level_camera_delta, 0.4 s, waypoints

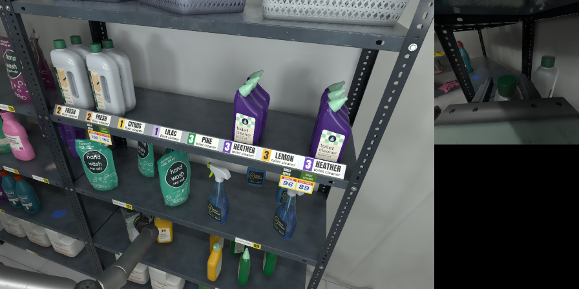R -402 992 941, -63 10 77, 77 -1 63, 56. Base. Camera 1240, 2 54 84, 100 -3 0

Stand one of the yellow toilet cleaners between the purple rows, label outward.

R507494491 B500500500
